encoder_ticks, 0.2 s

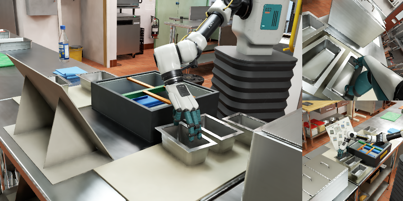R joints 34 42 69 56 -82 -38, 518 -507 994, -8 -3 -100, 90 42 -9, 74, tips 15 12 124, 22 111 122, 4 91 125, -13 113 120, -19 34 62. Torso joints 447. Base. Camera 1330 -777 1395, -92 18 -35, 18 98 4
2434,2530,2830,2685,1112,1619,74,15,12,124,22,111,122,4,91,125,-13,113,120,-19,34,62,447,0,0,2048

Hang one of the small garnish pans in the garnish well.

2422,2517,2813,2671,1140,1600,74,15,12,124,22,113,121,4,91,125,-13,113,120,-18,33,62,447,0,0,2048
